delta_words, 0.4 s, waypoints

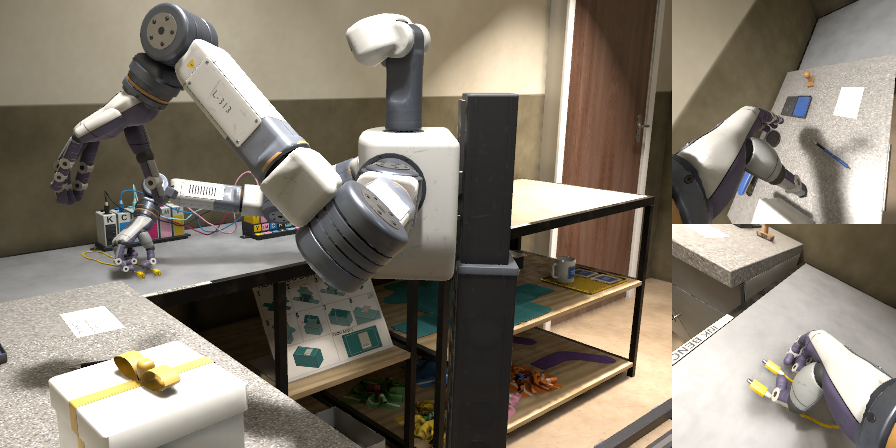R -479 448 1460, 23 95 -22, -70 0 -71, 9, tips 18 30 107, 18 64 108, 6 43 74, -10 40 66, -21 39 59. L -290 143 818, 0 100 0, 99 0 -11, 96, tips 15 12 123, 21 -106 124, 4 -106 125, -13 -107 122, -28 -104 102. Base. Camera 458, 0 22 98, 100 0 0

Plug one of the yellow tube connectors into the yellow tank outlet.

R down 16 tipleft 1 close 1t500500500i500500500m500500500r500500500l500500500 L right 0 B500500500
